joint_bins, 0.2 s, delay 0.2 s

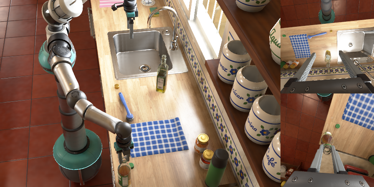R joints 63 81 -59 41 -96 89 -144, 274 -659 217, -1 0 -100, 97 22 -1, 26. L joints 131 8 -105 70 -50 97 -121, 400 -25 479, 0 0 -100, 0 100 0, 80. Torso joints 440. Camera 174 -1537 1599, 13 68 -72, 99 -17 2

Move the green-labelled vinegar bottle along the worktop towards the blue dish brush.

130 132 129 137 127 132 133 0 128 129 128 129 128 128 128 255 128
